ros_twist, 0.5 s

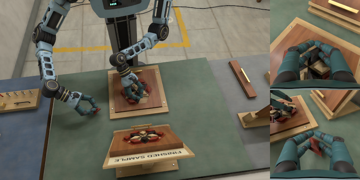R 533 -267 879, 40 71 -58, 87 -49 0, 1, tips 19 -10 128, 19 7 127, -19 18 131, -19 -18 131. L 515 -28 866, 65 28 -70, 40 -92 0, 0, tips 19 5 130, 19 -8 131, -19 -18 131, -19 18 131. Base. Camera 910 -106 1653, -48 8 -87, 23 97 -4

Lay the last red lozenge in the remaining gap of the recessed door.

right_twist: {linear: {x: 0.000, y: 0.000, z: 0.000}, angular: {x: 0.00, y: 0.00, z: 0.00}}
right_gripper: {position: 0.000}
right_thumb: {thumb_x: 0.000, thumb_y: 0.000, thumb_z: 0.000}
right_index: {index_x: 0.000, index_y: 0.000, index_z: 0.000}
right_middle: {middle_x: 0.000, middle_y: 0.000, middle_z: 0.000}
right_ring: {ring_x: 0.000, ring_y: 0.000, ring_z: 0.000}
left_twist: {linear: {x: 0.000, y: 0.000, z: 0.000}, angular: {x: 0.00, y: 0.00, z: 0.00}}
left_gripper: {position: 0.002}
left_thumb: {thumb_x: 0.000, thumb_y: 0.018, thumb_z: 0.002}
left_index: {index_x: 0.000, index_y: -0.015, index_z: 0.003}
left_middle: {middle_x: 0.000, middle_y: -0.009, middle_z: 0.002}
left_ring: {ring_x: 0.000, ring_y: 0.009, ring_z: 0.003}
cmd_vel: {linear: {x: 0.000, y: 0.000}, angular: {z: 0.000}}
